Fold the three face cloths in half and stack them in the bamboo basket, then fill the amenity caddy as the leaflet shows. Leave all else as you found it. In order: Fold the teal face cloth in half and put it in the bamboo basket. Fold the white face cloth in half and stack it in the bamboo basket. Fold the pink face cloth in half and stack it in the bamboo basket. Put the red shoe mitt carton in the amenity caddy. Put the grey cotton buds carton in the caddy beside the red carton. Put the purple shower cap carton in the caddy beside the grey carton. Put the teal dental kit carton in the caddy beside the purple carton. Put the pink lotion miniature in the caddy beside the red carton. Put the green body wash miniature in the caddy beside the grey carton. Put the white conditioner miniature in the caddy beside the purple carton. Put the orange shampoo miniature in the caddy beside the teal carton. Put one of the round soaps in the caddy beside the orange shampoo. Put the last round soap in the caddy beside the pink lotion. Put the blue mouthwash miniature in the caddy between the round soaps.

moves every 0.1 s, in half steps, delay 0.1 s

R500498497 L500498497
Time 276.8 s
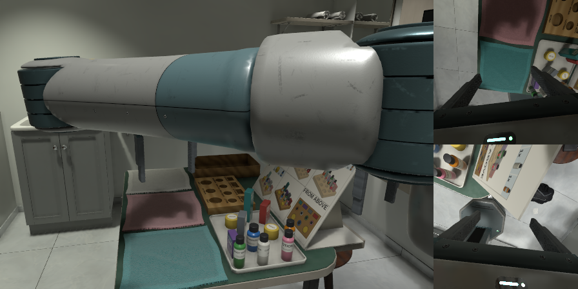C516 R609594439500600500587500550128e688531470 L473578448500600500587500550128e450514366

R500494497 L500494497
R500482497e499484501 L500480497e502484504
R501464499e499466501 L501462499e502468504
R501446499e499452501 L501444499e503454506
R501442499e499448501 L501442496e503450506
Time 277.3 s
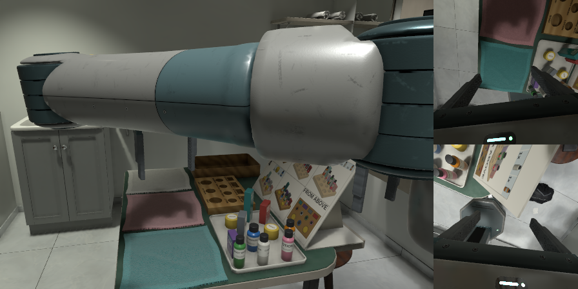C516 R609590439500600500587500550128e688526470 L473575448500600500587500550128e450509366

R500444497e497450500 L501444496e503452506
R500448497e497450500 L500448497e502452504
R500448497e497450500 L500450497e503452506
R500448497e500450500 L501448499e503450506
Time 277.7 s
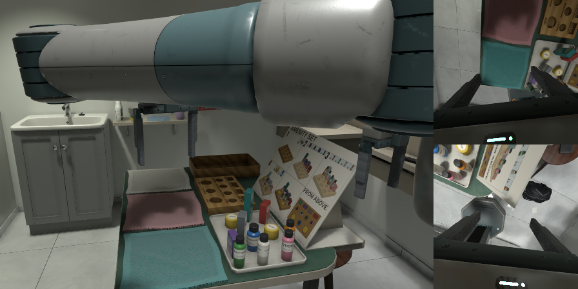C516 R609581439500600500587500550128e688517470 L473565448500600500587500550128e450500366

R500448497e500448500 L501448499e503450506
R501454499e500452497 L501454499e502452504
R501470499e500466497 L500470497e502466504
hold
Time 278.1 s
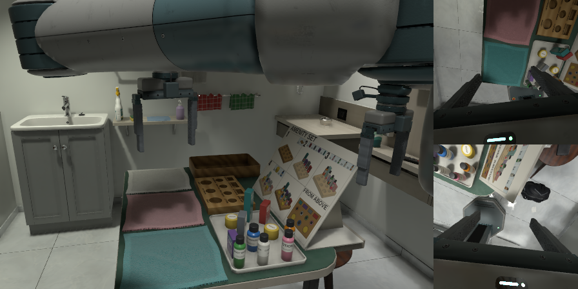C516 R609572439500600500587500550128e688509470 L473557448500600500587500550128e450492366

L500496497
hold
R500496497
hold
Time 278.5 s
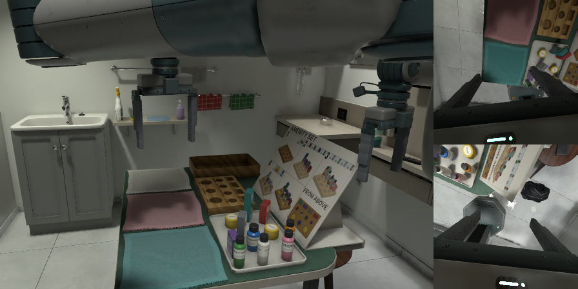C516 R609572439500600500587500550128e688508469 L473556448500600500587500550128e450491366

R501496496500500500460 L501496496500500500460
R491496495500498500460 L498498496500498500460
R476496491500496500460 L496502496500492500460
R452496487500490500463 L491510492500486500461
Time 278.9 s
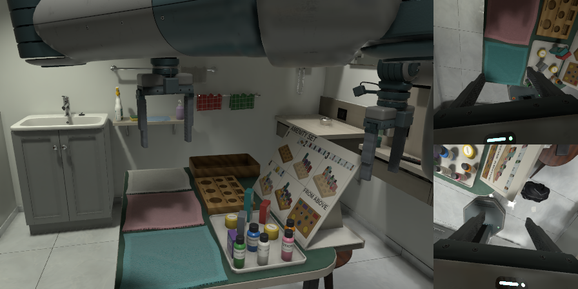C516 R609571438500600499586500550087e686509470 L473556448500600500586500550088e450491366

R430496481500486500500 L486516489500480500500
R410494476500482500500 L483522486500474500500
R394494472501480501500 L480524484500470500500
R387494471501478501500 L480526481500468500500
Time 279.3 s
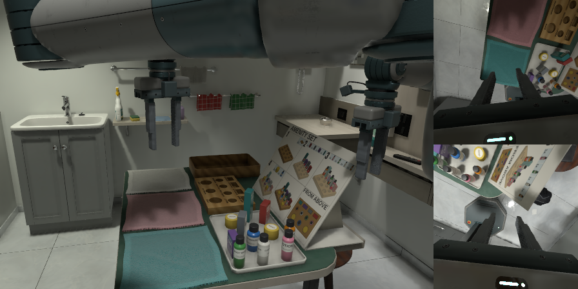C516 R596571436500600499582500557052e668512475 L471559447500600500579500561052e449493364

R386496469501478501500 L480528481501466501500
R386498469500476500500 L480528481501464501500
R387498471500472500500 L480530481500464500500
R386502475501466501500e375496495 L480530481500464500500
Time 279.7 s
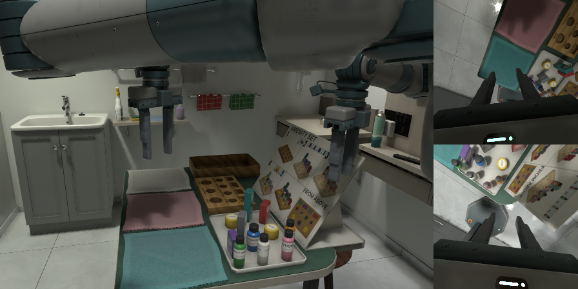C516 R576571431501600500573500568052e644514476 L467564444500600500565500576052e447496360

R386504481501462501500 L480530481500466500500
R385510488501458501500 L480528481500466500500
R384514495500458503500 L481528482500466500500
R385520502500458503500 L481528482501466501500
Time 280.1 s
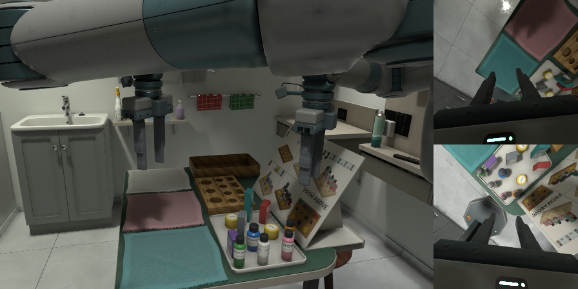C516 R556572428501600500556499583052e624513474 L463570441500600500548500588052e446499357

R387526506500458503500 L482530481501466501500
R390530512501458501500 L484534479500466500500
R391532513501456501500 L484536479500464500500
R396536517500456503500 L485540481500464500500
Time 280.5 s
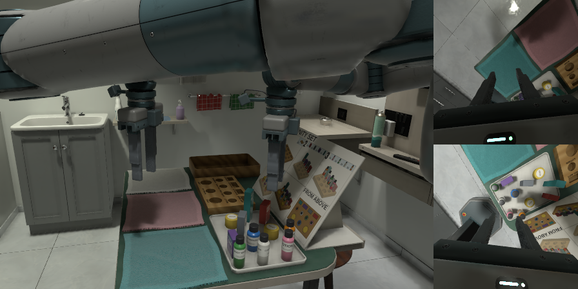C516 R536577429501600500533500594052e608513469 L459576437500600500529500596052e445502353

R403538518500456503500 L484544479500464500500
R409546521500458503500 L485552478500464500500
R414558524500458503500 L487562476501462501500
R420572526502460504500 L488574475501462501500
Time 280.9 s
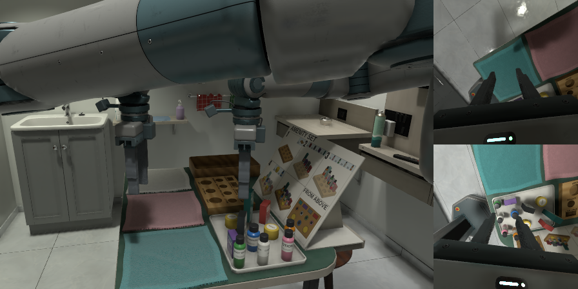C516 R519584433501600499507500600052e596515463 L456584434500600500507500600052e444507350

R427580528502464504500 L491580478501464501500
R441578527503468503500 L492576479500468500500
R455572524501474501500e458524460 L495568482500474500500
R469560521501480501500e469520468 L497554486500480500500
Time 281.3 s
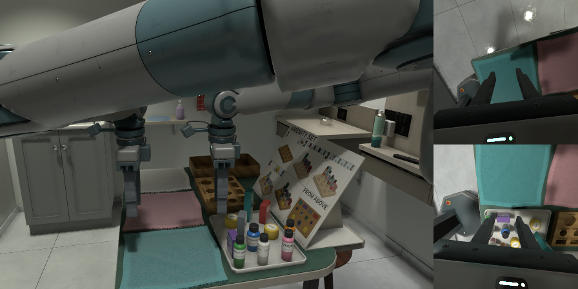C516 R506597437501600500486500599052e587519455 L454598430500600500486500599052e445513347

R479546516500486503500e478516477 L500542489500484500500
R488530510502490504500 L501526493
L501512496
L503502497501498501500
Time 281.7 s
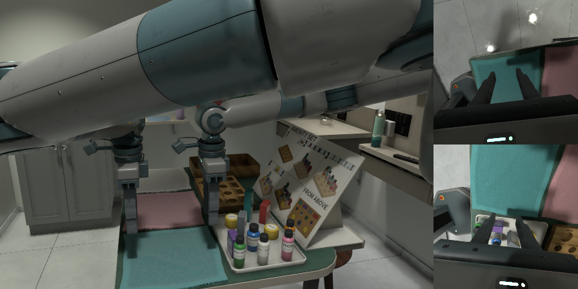C516 R502605440500600500477500597052e585521453 L453605429500600500477500597052e446516346

L503498497
R503498500
hold
hold
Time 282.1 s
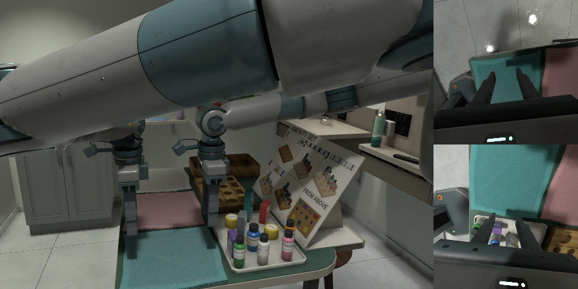C516 R502606440500600500477500597052e585521453 L453606428500600500477500597052e446516346

L503496500
R506496500 L506494500
hold
hold
R504496498
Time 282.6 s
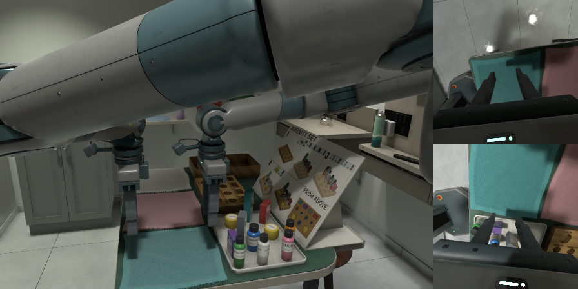C516 R502605440500600500477500597052e585521453 L453605428500600500477500597052e446516346

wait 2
R503506497 L501506499
R503516497 L501516499
R503532497 L501530499
R501542499500502500500 L501540499500502500500
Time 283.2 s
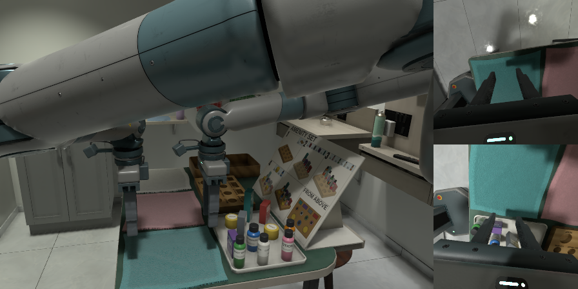C516 R502607440500600500477500597052e585523452 L453607428500600500477500597052e446517346

R500550497 L501550499
R498556496 L500556500
R501558496 L500560500
R501558499 L499558499500502500500
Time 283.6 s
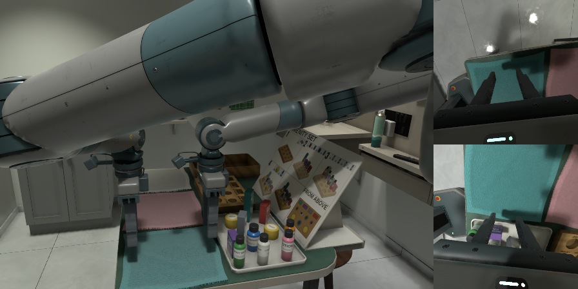C516 R501616439500600500478500597052e584528448 L453616429500600500478500597052e448522348

R503552497501502501500 L500550500
R500544497 L501542499
R501532496 L501532499
R501522499 L501524499
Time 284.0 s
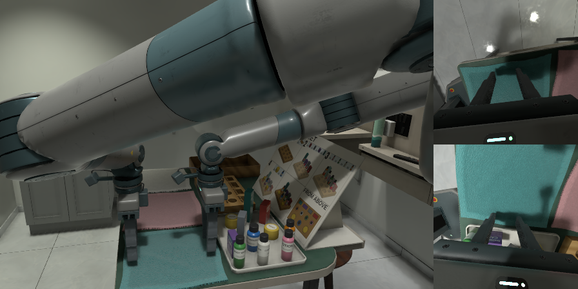C516 R501626439500600500478500598052e583533445 L452625429501600500479500598052e451526349

R504512498
hold
R503500500 L503498500
hold
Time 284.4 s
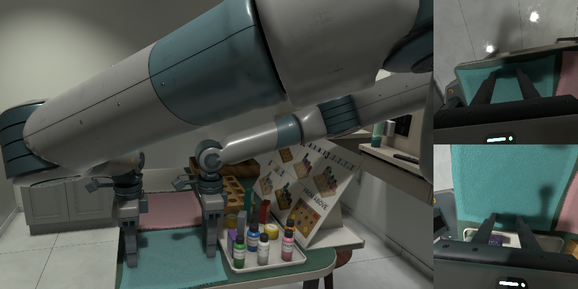C516 R501628439500600500478499598052e583534444 L452628429500600500479500598052e451527350

hold
R501500499 L503500500
R501504499 L503502500
L503504500
hold
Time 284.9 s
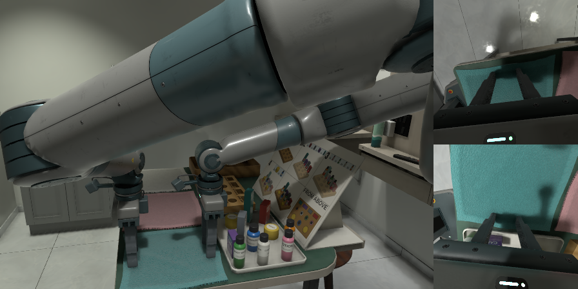C516 R501629439500600500479500598052e582534443 L452629429500600500479500598052e451528350

hold
hold
R504500498500500500497 L503498497501500501497
hold
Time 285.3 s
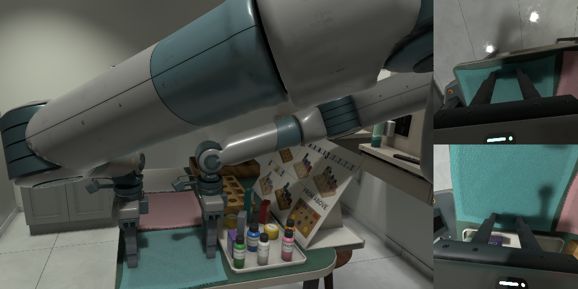C516 R501629439500600500479499598050e582534443 L452629429500600500479500598050e451528350

R504500498500500500497 L501498499500500500497
hold
R503498500500500500497 L503498500500500500497
hold
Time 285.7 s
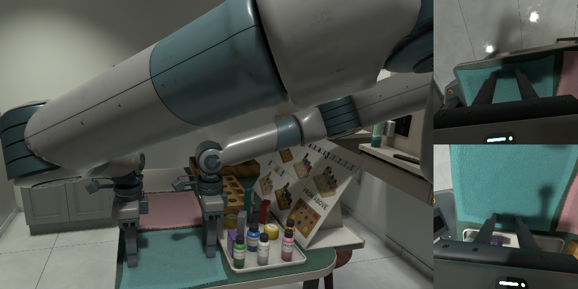C516 R501629439500600500479500598044e582534443 L452629429500600500479500598045e451528350

R503498500500500500497 L503500500500500500497
hold
R503500500500500500497 L503498500500500500497
hold
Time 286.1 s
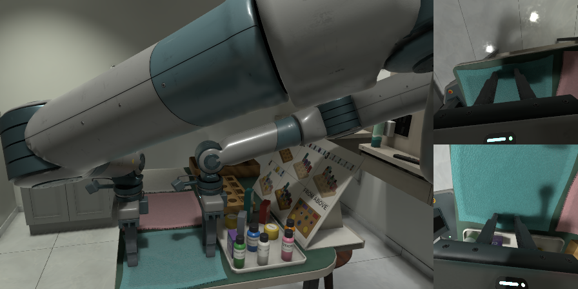C516 R501629439500600500479500598039e582534443 L452629429500600500479500598039e451528350

R503500500500500500497 L501498499500500500497
hold
R503498500500500500497 L501498499499500501497
hold
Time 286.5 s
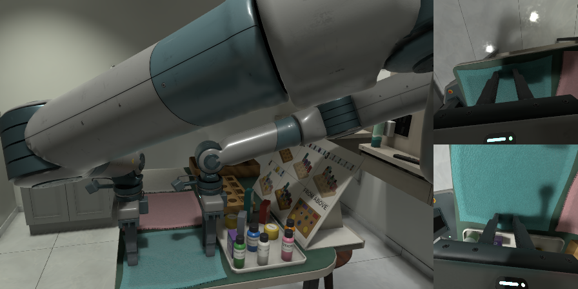C516 R501629439500600500479500598034e582534443 L452629429500600500479500598034e451528350

R503500500500500500497 L503498500501500501497
hold
R504500498500500500497 L503498497500500500497
hold
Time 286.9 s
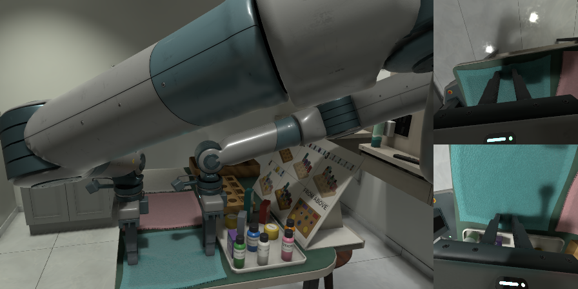C516 R501629439500600500479500598028e582534443 L452629429500600501479499598028e451528350

R504500498500500500497 L503500500500500500497
hold
R504498498500500500497 L503498500500500500497
hold
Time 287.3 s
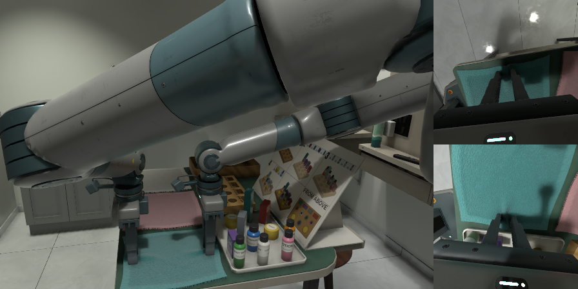C516 R501629439500600500479500598023e582534443 L452629429500600500479500598022e451528350

R503500500500500500497 L501498499500500500497
hold
R503500500500500500497 L501498499500500500497
hold
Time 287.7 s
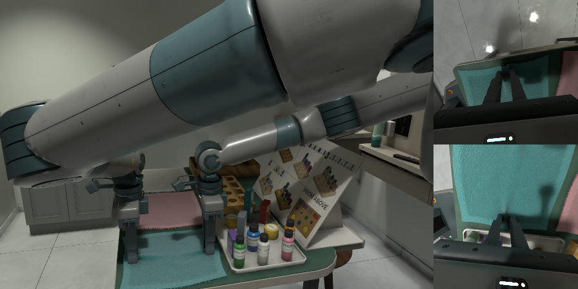C516 R501629439500600500479500598018e582534443 L452629429500600500479500598017e451528350

R503498500501500501497 L503500500500500500497
hold
R503500500500500500497 L503498500500500500497
hold
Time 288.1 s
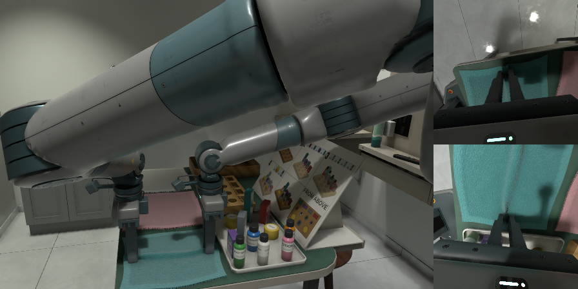C516 R501629439500600500479500598012e582534443 L452629429500600500479500598013e451528350

R503500497500500500497
hold
R503498500500500500497
hold
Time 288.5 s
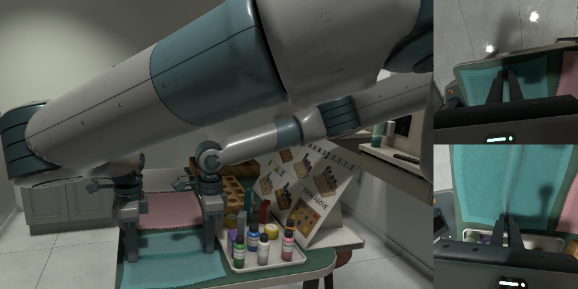C516 R501629439500600500479500598005e582534443 L452629429501600500479500598013e451528350

hold
R503500500
hold
R503500500501500501496
R503500500501500501497
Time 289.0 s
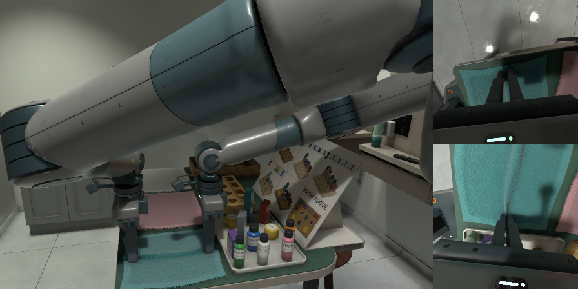C516 R501629439500600500479500598004e582534443 L452629429501600500479500598013e451528350

hold
hold
hold
R503498500500500500508
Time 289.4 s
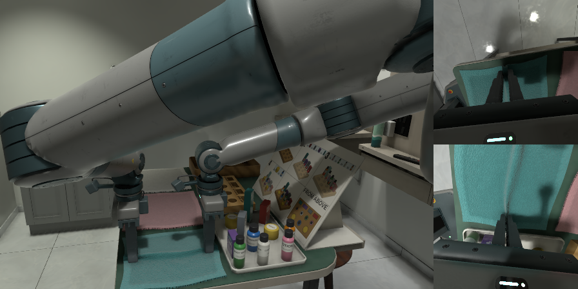C516 R501629439500600500479500598004e582534443 L452629429501600500479500598013e451528350

hold
R503500500500500500508
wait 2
R503496500500500500492 L503498497500500503495
Re493492499 L503496497
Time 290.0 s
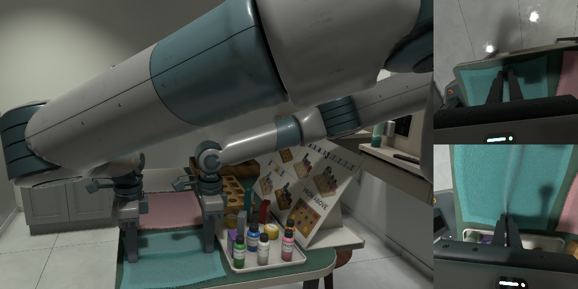C516 R501629439500600500479500598005e582534443 L452629429500600500479500598013e451528350

hold
L501496499500500500500
R503496497 L503496500500500500496
hold
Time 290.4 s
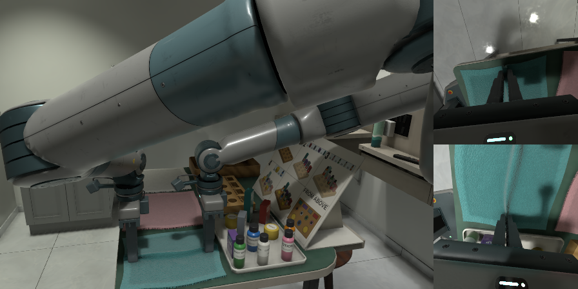C516 R501628439500600500479500598004e582533444 L452628428500600500479500598009e451527349

hold
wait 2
R504492498 L501490499
R504482498 L501482499
R503470500 L501468499
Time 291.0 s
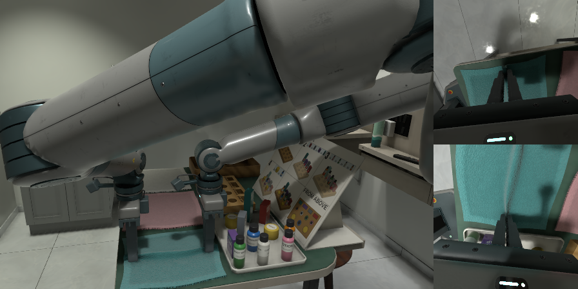C516 R501627439500600500479500598004e582533444 L452627428500600500479500598009e451527349

R503460500 L503460500
R503452500 L503452500
R503446500 L503448497
R503444500 L503442497
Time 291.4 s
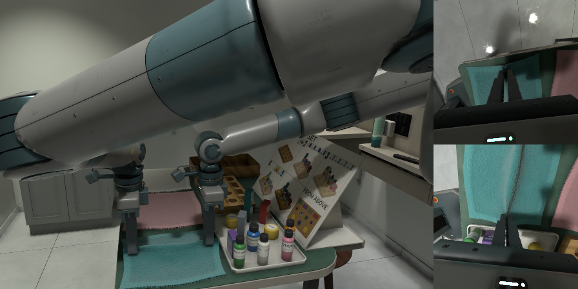C516 R501620439500600500479500598004e583529447 L452620429499600500479499598009e449523348

R503444500 L504442498
R504442498 L504442498
R503444497 L501442499e490470502
R504442498 L501442499e490468502
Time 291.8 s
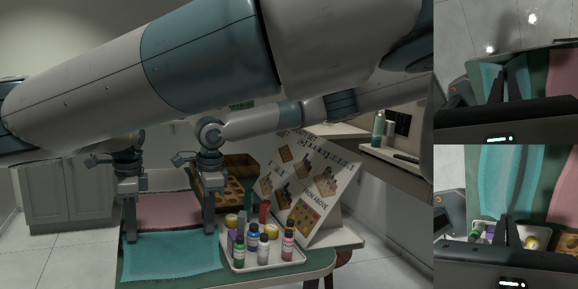C516 R501611439500600500479500598004e584525450 L452610428500600500479499598009e447519346

R503442500 L503442500
R504442498 L504444498
R501442499 L501444499
R503444497e496466510 L501442499499500499497
